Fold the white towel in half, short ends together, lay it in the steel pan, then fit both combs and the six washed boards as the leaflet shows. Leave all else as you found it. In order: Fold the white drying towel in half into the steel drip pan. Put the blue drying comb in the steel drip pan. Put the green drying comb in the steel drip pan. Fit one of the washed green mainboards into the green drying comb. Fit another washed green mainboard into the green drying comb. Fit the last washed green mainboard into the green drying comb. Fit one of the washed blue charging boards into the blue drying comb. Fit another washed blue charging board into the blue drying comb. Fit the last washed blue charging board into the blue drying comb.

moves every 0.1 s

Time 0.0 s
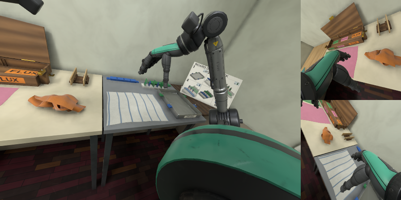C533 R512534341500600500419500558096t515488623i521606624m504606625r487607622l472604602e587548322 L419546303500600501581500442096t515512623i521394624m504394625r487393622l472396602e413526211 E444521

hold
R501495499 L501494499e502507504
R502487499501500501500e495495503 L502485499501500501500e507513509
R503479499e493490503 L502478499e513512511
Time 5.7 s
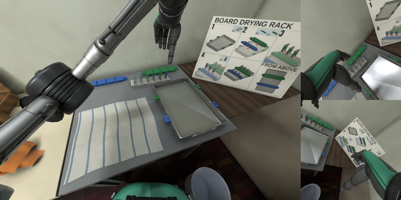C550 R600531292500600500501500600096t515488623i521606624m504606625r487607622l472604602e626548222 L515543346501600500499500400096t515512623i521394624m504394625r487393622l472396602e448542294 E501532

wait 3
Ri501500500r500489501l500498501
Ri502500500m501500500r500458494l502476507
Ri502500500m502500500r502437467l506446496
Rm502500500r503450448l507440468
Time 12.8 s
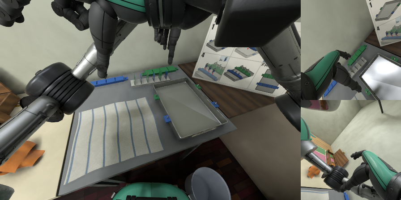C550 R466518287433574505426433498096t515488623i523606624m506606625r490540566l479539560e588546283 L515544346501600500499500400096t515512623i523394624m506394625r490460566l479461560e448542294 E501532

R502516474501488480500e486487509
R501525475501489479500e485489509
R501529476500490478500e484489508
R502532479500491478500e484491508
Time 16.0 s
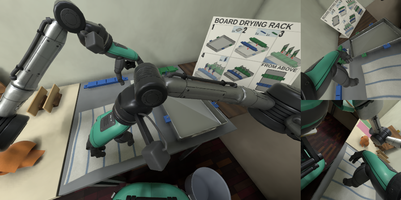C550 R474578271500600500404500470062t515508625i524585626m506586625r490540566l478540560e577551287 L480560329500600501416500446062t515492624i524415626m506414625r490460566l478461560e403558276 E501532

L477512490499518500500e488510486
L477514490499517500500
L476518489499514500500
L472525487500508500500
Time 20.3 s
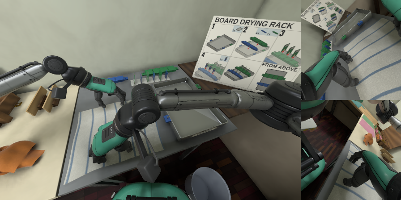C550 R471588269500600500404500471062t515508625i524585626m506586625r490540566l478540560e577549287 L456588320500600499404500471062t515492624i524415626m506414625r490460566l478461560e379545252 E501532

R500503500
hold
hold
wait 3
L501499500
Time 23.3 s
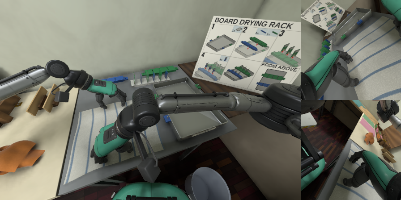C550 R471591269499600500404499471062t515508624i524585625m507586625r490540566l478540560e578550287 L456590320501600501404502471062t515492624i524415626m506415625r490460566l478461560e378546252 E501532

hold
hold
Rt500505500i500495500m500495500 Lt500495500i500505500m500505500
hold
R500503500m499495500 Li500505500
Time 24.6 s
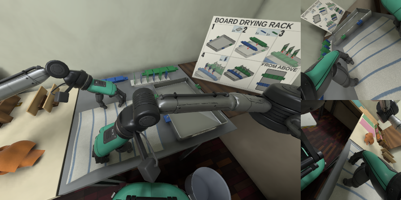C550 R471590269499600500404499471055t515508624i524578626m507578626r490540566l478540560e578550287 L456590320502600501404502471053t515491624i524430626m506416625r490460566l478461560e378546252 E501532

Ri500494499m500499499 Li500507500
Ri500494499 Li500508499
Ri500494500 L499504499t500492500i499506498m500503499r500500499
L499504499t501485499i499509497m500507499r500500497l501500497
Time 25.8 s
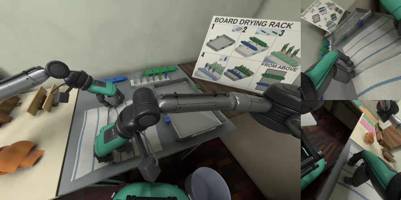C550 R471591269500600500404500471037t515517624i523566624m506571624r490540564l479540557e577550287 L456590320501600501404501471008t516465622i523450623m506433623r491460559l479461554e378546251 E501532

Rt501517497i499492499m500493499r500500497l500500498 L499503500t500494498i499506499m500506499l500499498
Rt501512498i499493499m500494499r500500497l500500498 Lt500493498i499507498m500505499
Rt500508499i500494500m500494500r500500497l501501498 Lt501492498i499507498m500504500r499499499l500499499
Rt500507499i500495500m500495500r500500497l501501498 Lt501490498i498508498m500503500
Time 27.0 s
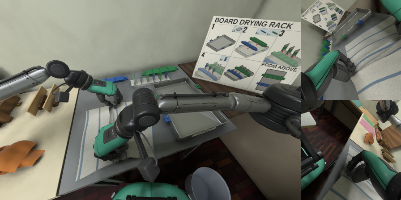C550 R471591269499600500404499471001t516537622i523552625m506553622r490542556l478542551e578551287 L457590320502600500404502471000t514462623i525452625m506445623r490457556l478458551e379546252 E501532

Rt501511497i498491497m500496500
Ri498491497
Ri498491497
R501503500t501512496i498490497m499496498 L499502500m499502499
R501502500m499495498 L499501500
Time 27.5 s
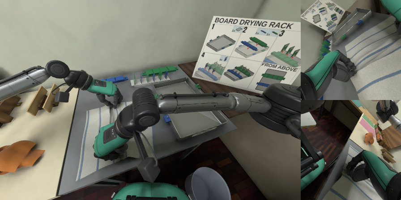C550 R471590269499600500404499471000t516540622i523550625m506551623r490543556l478542551e577550287 L457590320502600500404502471000t514462623i525452625m506445623r490457556l478458551e379546252 E501532

R501501500i498491497 L499500500
R501500500i498491497 L499499500
R501500500t501508498 L499499500
R501499500m500497500 L499498500
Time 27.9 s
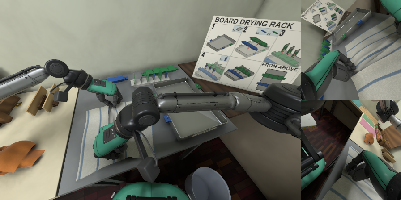C550 R471590269499600500404499471000t515543621i523548625m505549622r490543556l478542551e577550287 L456590320501600500404501471000t514460622i525452625m505446622r490457556l478458551e378546251 E501532

R501498500m500497499 L500497500
R500497500t502509497i497491496m500496499 L500497500
R500495500 L500495499
R500493500 L500493499
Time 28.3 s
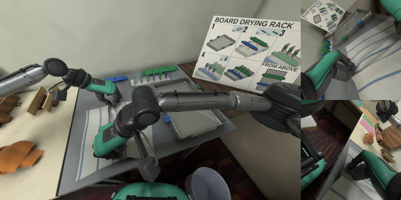C550 R471589269500600500404500471000t515543622i524547625m505549623r490543556l478542551e577550287 L456588320501600500404501471000t513460622i525452625m505446622r490457556l478458551e378545251 E501532

R500490500 L500490499
R500487501m500496498 L500487499
R500487501 L500487499
R499492500 L501492499
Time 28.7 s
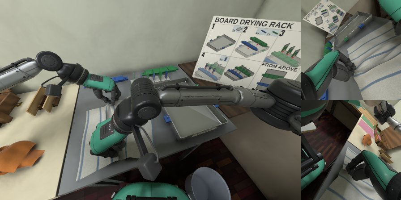C550 R471585269499600500404500471000t515543622i524547625m506549623r490543556l478542551e577548288 L456584320501600501404502471000t513460622i525452625m505446622r490457556l478458551e378544251 E501532

Ri497494497
R500500500i498495498
R500500500t502508497
Rt501499500i500499499m500501500r500501498l500501499
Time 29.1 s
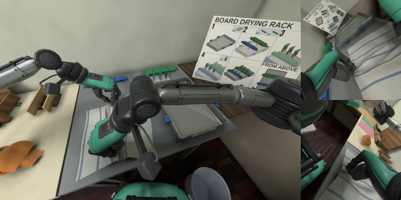C550 R471583269500600500404500471000t515544622i524549625m506549623r490543556l478542551e577547288 L456583319501600500404501471000t513460622i525452625m505446622r490457556l478458551e378544252 E501532

Rt500495501i499500500m500502501r499500500l500500501
Rr500499502l500499502
Rr500499504l501498503
Ri500499499r500499503l501499503
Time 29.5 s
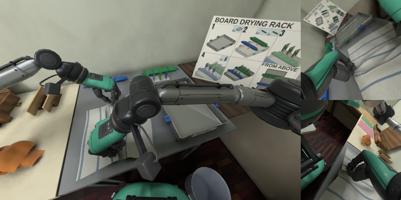C550 R471583269500600500404500471000t515539623i523549625m506551624r490542558l478541553e577547288 L456583319501600500404501471000t513460622i525452625m505446622r490457556l478458551e378544252 E501532

Rt501506498i499496498m500497499r500499502
Rt502513496i498493497m500494497r500499500l501500500
Rt502513496m500494497r500501498l500501498
R500495500t501503500i499498499m500499500r500501497 L500495500
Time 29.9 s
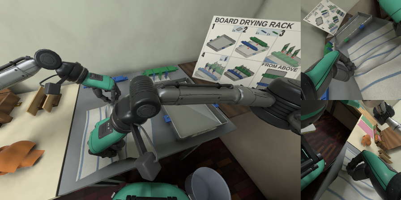C550 R471583269500600500404500471000t515542622i523549625m506549624r490542558l478541553e577547288 L456583319501600500404501471000t513460622i525452625m505446622r490457556l478458551e378544252 E501532

R500487499t501498501i500499500m500501501l500501498 L500487500
R500475499t500497500i501500500r500500501l500499500 L500475500
R500463500l501499502 L500464500
R500456500t501500500i499498499r500499502 L500457500
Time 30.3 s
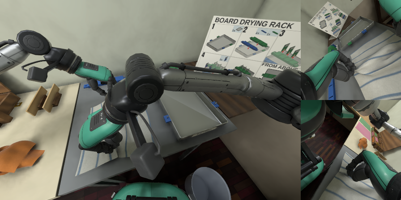C550 R471571269499600500404500471000t514538623i523547625m506550625r490542558l479541553e576543289 L456570320502600500404502471000t513460622i525452625m505446622r490457556l478458551e379542253 E501532

R500453499r500499502 L500453500
R500453499t501502500l500500501e493475504 L500453500
R500454500e493475503 L500455500
R500462500e493480502 L501462500
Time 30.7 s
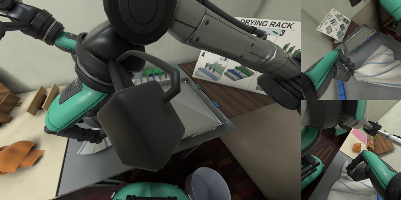C550 R471551269500600500404500471000t514538623i522546624m506550625r490541560l478541554e572533290 L456551319502600500404502470000t513460622i525452625m505446622r490457556l478458551e381538258 E501532

R500474500 L500473500
R500486500 L500486500
R499494499 L500494500
hold
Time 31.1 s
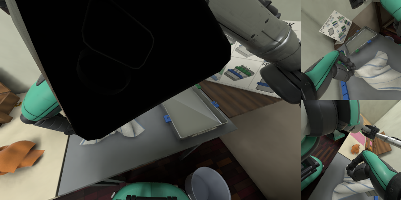C550 R471546269500600500404500471000t514538623i522546624m506550625r490541560l478541554e571529291 L456545319502600500404502471000t513460622i525452625m505446622r490457556l478458551e382536260 E501532

R500500500
hold
hold
hold
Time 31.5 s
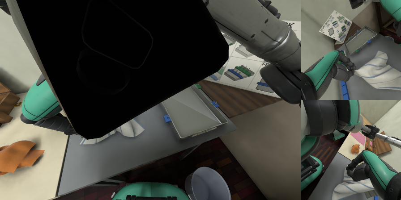C550 R471546269500600500404500471000t514538623i522546624m506550625r490541560l478541554e571529291 L456545319502600500404502471000t513460622i525452625m505446622r490457556l478458551e382536260 E501532

hold
L500501500
Ri501502500
hold
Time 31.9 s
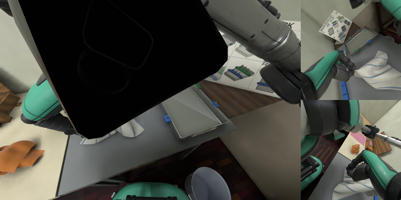C550 R471546269500600500404500471000t514538623i523546624m506550625r490541560l478541554e571529291 L456545319502600500404502471000t513460622i525452625m505446622r490457556l478458551e382536260 E501532

L500499499
hold
hold
hold
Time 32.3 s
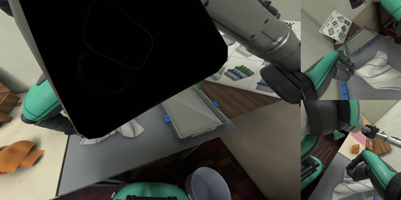C550 R471546269500600500404500471000t514538623i523546624m506550625r490541560l478541554e571529291 L456545319502600500404502471000t513460622i525452625m505446622r490457556l478458551e382536260 E501532

hold
hold
hold
hold
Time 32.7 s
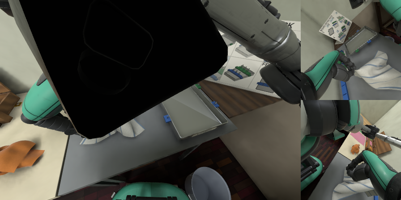C550 R471546269500600500404500471000t514538623i523546624m506550625r490541560l478541554e571529291 L456545319502600500404502471000t513460622i525452625m505446622r490457556l478458551e382536260 E501532

hold
hold
hold
hold
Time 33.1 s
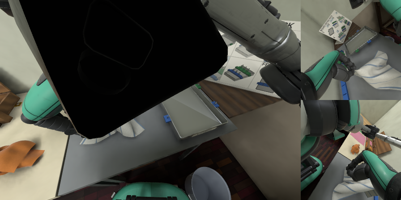C550 R471546269500600500404500471000t514538623i523546624m506550625r490541560l478541554e571529291 L456545319502600500404502471000t513460622i525452625m505446622r490457556l478458551e382536260 E501532

hold
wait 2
R499503503t501501500i500503501m500501500r500500501l501500501 L499503503
R498508508t501497500i502509501m500506500r500500502l500500502 L498507506e500499500
R496515514500499500500t501491501i501516502m500513501r500498503 L496513511e500501500
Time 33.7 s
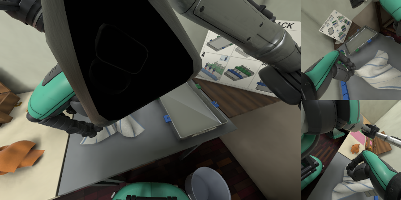C550 R471547271500600500404500471000t514538623i523549625m506552625r490541561l479540555e571530291 L456547321502600500404502471000t513460622i525452625m505446622r490457556l478458551e382536260 E501532

R494521518t501489501i500514500m500515501r500498504l500500502 L495517515
R494524520500498500500i500513500 L495520517
R494525520r500500502l500500502 L495521517
R494525519t500498500 L494521516
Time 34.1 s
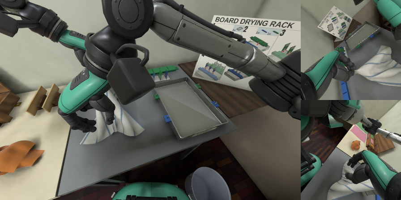C550 R468556278500600500405500469023t515528624i524564625m506566626r490539565l478540557e570536291 L454554327502600500404502471000t513460622i525452625m505446622r490457556l478458551e383539261 E501532

R495526518r500501501 L495521515
R495527516l500499501 L495522515
R495528515l501499501e499511499 L496523514
R496529515e499511498 L496524512
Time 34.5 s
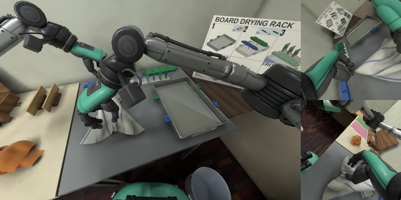C550 R466569286500600500405500469026t515526624i524567626m506567626r490540566l478540559e569542291 L451565334502600500404502471000t513460622i525452625m505446622r490457556l478458551e385542263 E501532

R496527514e499512498 L496523511
R497520509e499509499 L497517508
R499512505 L499511505
R500504502 L499505502
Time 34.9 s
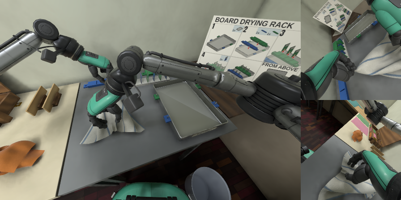C550 R464578291500600500405500469026t515526624i524567626m506567626r490540566l479540559e568546290 L450573338502600500404501471000t513460622i525452625m505446622r490457556l478458551e386545263 E501532

R500501501 L500501500
hold
hold
hold
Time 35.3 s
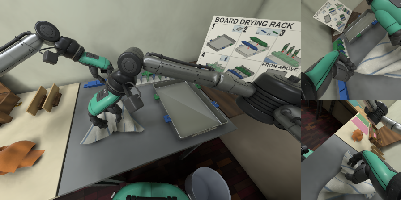C550 R464579291500600500405500469026t515526624i524567626m506567626r490540566l479540559e568546290 L450573338502600500404502471000t513460622i525452625m505446622r490457556l478458551e386545263 E501532

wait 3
L500499500
hold
hold
R500504501t500498500i500502500m500503500
R499509502t500492500i500508500m500508500
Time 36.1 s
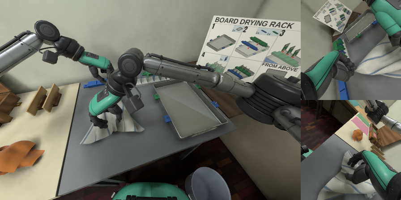C550 R464580291500600500405500469028t515525624i524568626m506569626r490540566l479540559e568546290 L450573338502600500404502471000t513460622i525452625m505446622r490457556l478458551e386545264 E501532

R499516503500499500500t500491500i500509500m500509500
R499520504
R499519502
R500514500t500499500
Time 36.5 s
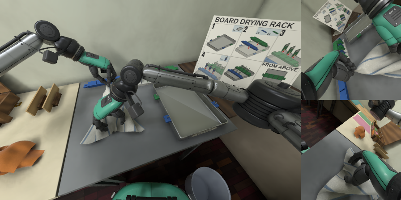C550 R464587292500600500405500468044t515517624i524576626m506576626r490540566l479540559e568550289 L450573338502600500404502471000t513460622i525452625m505446622r490457556l478458551e386545264 E501532

R500510500 L500499499
R500507500
hold
hold
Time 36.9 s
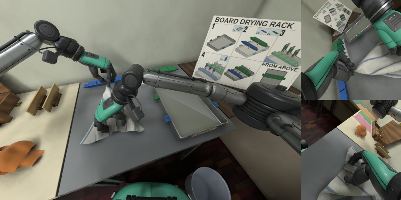C550 R464590292500600500405500468044t515517624i524576626m506576626r490540566l479540559e568552289 L450573338502600500404502471000t513460622i525452625m505446622r490457556l478458551e385545263 E501532

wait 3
R500500500
R500502500
R500503500
R500503500
hold
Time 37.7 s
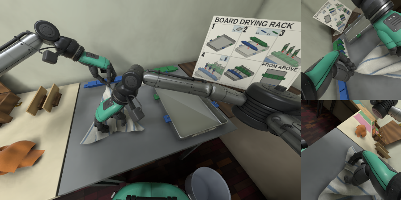C550 R463590293499600500405499468045t515517624i524576625m506576626r490540566l479540559e568552289 L450573338502600500404502471000t513460622i525452625m505446622r490457556l478458551e385545264 E501532

R501504500t500501500
hold
Rm501500500
Rm501500499
R500503500t500505500i500495500m500494500
Rm500495500
Ri500495500m500495500
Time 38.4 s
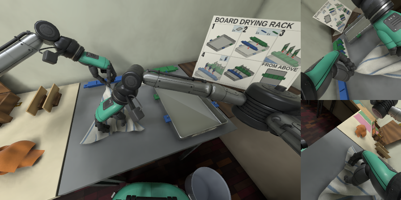C550 R463590293500600500405500468041t515517625i524574626m507572625r490540566l479540559e568552289 L450573338502600500404502471000t513460622i525452625m505446622r490457556l478458551e385545264 E501532

Rt500501500i500494500m500495500
Rm500495500
Ri499493500m500495500
R501503500i499498499m500495500
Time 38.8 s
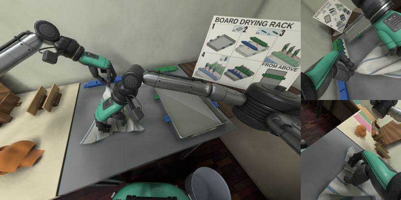C550 R463590293499600500405499468038t515516625i524572626m507566625r490540566l479540559e568552289 L450573338502600500404502471000t513460622i525452625m505446622r490457556l478458551e386545264 E501532

Rm500495500
Rm500495500
Rm500495500
Rm500494500
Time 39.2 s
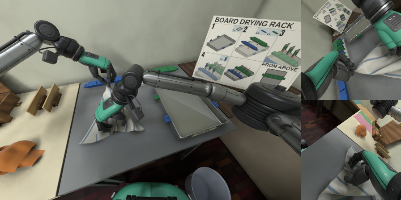C550 R463590293499600500405500468035t515517625i523571625m507562626r490540566l479540559e568552289 L450573338502600500404502471000t513460622i525452625m505446622r490457556l478458551e385545264 E501532

R501503500m500497500
Rt500509499i500497500m499496498
Rt501516497i500494499m499493497r500500497l500500498
Rt501521496i499492498m499491496
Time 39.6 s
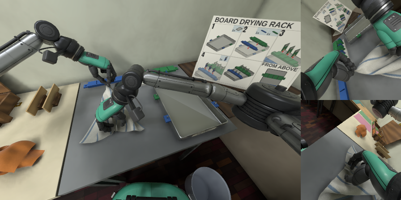C550 R464590293500600500405500468023t515524624i523568625m506556624r490540564l479540558e568552289 L450573338502600500404501471000t513460622i525452625m505446622r490457556l478458551e385545264 E501532

Rt501519496i499493498m500493497r500500497l501500497
Rt501512497i499493499m500495498r500500497
Rm500496500r500500497l501500498
Rt500504500i500494500m500496500r500500497l500500498
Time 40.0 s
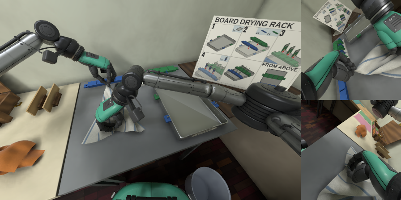C550 R463591292499600500405499468003t517539621i523563624m506551623r490540561l479540555e568552289 L450573338502600500404502471000t513460622i525452625m505446622r490457556l478458551e386545264 E501532

Rt500504499i500494499m500496499r500500497l500500498
Rt500506499i500493499m500494499l500500498
R500500500500500500500t500507498i499494499m499493498r500501498l500501498
R500499500i499495499l500501498
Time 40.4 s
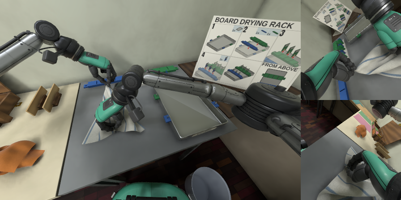C550 R463590292499600500405499468001t517538622i523558624m506550624r491540558l479540553e568552289 L450573338502600500404502471000t513460622i525452625m505446622r490457556l478458551e386545264 E501532

R501499500t500509498i499495499m499492497r499501498
R502499500500500499500r499501499l500501499
R501499500t500510497i500495499
R500498500i500494498m500491496r500502499
